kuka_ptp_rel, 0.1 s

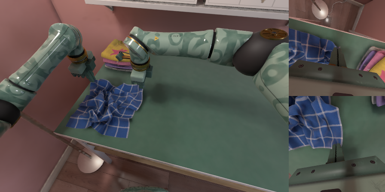R joints 104 6 -99 77 -122 97 -35, 550 12 67, 12 -2 -99, 97 -22 12, 1. L joints 69 33 -44 86 106 -134 -17, 593 247 66, 12 -2 -99, 97 -21 12, 2. Torso joints 250. Base. Head 0 52. Camera 179 0 458, 62 0 -78, 0 -100 0

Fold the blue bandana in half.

R: PTP_REL {A1 1.85, A2 1.49, A3 0.03, A4 3.28, A5 -0.68, A6 0.67, A7 1.42}
R: GRIP(0.0)
L: PTP_REL {A1 0.74, A2 1.04, A3 -0.20, A4 2.45, A5 0.89, A6 -0.14, A7 1.59}
L: GRIP(0.0)
